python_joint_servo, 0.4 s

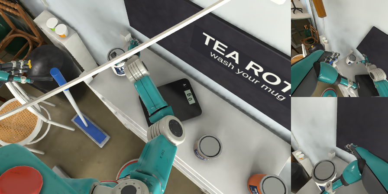R joints 45 27 -39 72 -151 42 -101, 502 -122 178, 41 62 -67, 84 -55 0, 63, tips 10 -24 70, 14 87 70, 2 88 71, -8 88 68, -20 83 55. L joints -18 134 47 122 106 -42 127, 326 61 430, 21 -81 -55, -80 -47 38, 63, tips 10 8 81, 14 -69 82, 3 -70 83, -8 -70 80, -19 -69 68. Torso joints 769. Camera 90 -221 839, 33 5 -94, -9 -99 -8
right.servo_j([0.785, 0.475, -0.678, 1.263, -2.627, 0.725, -1.756])
right.gripper.move(0.063)
right.move_thumb(0.010, -0.024, 0.070)
right.move_index(0.014, 0.087, 0.070)
right.move_middle(0.002, 0.088, 0.071)
right.move_ring(-0.008, 0.088, 0.068)
right.move_little(-0.020, 0.083, 0.055)
left.servo_j([-0.321, 2.331, 0.816, 2.131, 1.858, -0.735, 2.221])
left.gripper.move(0.063)
left.move_thumb(0.010, 0.008, 0.081)
left.move_index(0.014, -0.069, 0.082)
left.move_middle(0.003, -0.070, 0.083)
left.move_ring(-0.008, -0.070, 0.080)
left.move_little(-0.019, -0.069, 0.068)
torso.move(0.769)

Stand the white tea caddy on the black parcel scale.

right.servo_j([0.831, 0.522, -0.776, 1.270, -2.604, 0.701, -1.680])
right.move_thumb(0.010, -0.025, 0.069)
right.move_middle(0.003, 0.088, 0.071)
right.move_ring(-0.008, 0.089, 0.068)
right.move_little(-0.020, 0.083, 0.053)
left.servo_j([-0.304, 2.349, 0.901, 2.008, 2.002, -0.845, 2.105])
torso.move(0.735)
